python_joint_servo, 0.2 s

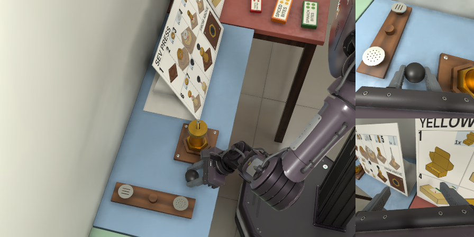R joints -12 84 -22 79 -21 39 -114, 461 -483 208, 54 54 -65, 52 -82 -25, 110. L joints 45 48 -119 91 25 -49 -80, 433 255 23, 67 11 -74, 17 -98 0, 40. Torso joints 914. Camera 329 955 1500, 11 -52 -85, -97 -22 1
right.servo_j([-0.211, 1.460, -0.393, 1.374, -0.365, 0.682, -1.988])
right.gripper.move(0.110)
left.servo_j([0.794, 0.840, -2.082, 1.583, 0.430, -0.854, -1.388])
left.gripper.move(0.040)
torso.move(0.914)

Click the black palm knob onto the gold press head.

right.servo_j([-0.212, 1.461, -0.392, 1.375, -0.363, 0.683, -1.987])
left.servo_j([0.820, 0.881, -2.081, 1.650, 0.428, -0.870, -1.413])
left.gripper.move(0.031)
